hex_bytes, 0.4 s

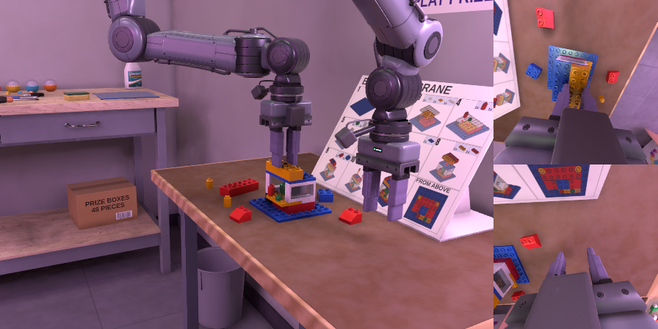R 239 270 741, 0 100 0, 55 0 -83, 43. L 80 225 903, 0 100 0, -89 0 -45, 25. Base. Camera 332, 0 25 97, 100 -1 0

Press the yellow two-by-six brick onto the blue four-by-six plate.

8008008008008008008AE8018008007F87F4802945800800800
